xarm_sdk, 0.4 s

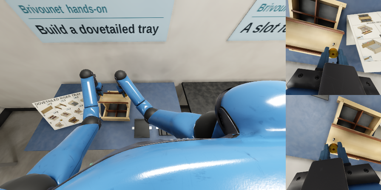R 551 -18 249, 1 0 -100, -15 99 0, 24. L 624 187 249, 0 0 -100, 28 96 0, 26. Base. Camera 96 -22 921, 51 -16 -84, -31 -95 0
right.set_servo_cartesian([550.6, -17.7, 248.9, 179.9, 0.4, -171.4])
right.set_gripper_position(219)
left.set_servo_cartesian([623.9, 186.6, 249.3, -179.8, -0.1, 163.6])
left.set_gripper_position(231)
base.move(0.0, 0.0, 0.0)

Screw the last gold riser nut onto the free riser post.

right.set_servo_cartesian([551.4, -16.6, 247.9, 179.9, 0.3, -170.9])
right.set_gripper_position(0)
left.set_servo_cartesian([624.3, 187.2, 249.1, -179.8, -0.2, 163.6])
left.set_gripper_position(0)
base.move(0.0, 0.1, 0.0)
